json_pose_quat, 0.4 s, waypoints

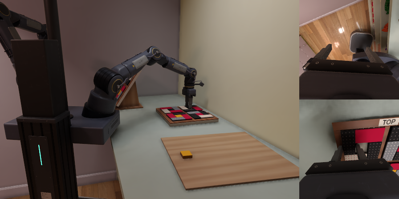R 501 -611 40, 0 0 -100, -93 -38 0, 43. L 341 286 314, 0 0 -100, 0 -100 0, 110. Base. Camera -914 -536 436, 96 13 -25, 13 -99 -1
{"right": {"position": [0.501, -0.611, 0.040], "rotation": [0.002, -0.830, 0.558, 0.000], "gripper": 0.043}, "left": {"position": [0.341, 0.286, 0.314], "rotation": [0.000, -1.000, 0.000, 0.001], "gripper": 0.110}, "base": [0.000, 0.000, 0.000]}

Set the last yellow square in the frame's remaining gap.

{"right": {"position": [0.498, -0.612, 0.055], "gripper": 0.048}, "left": {"rotation": [0.000, -1.000, 0.000, 0.000]}}
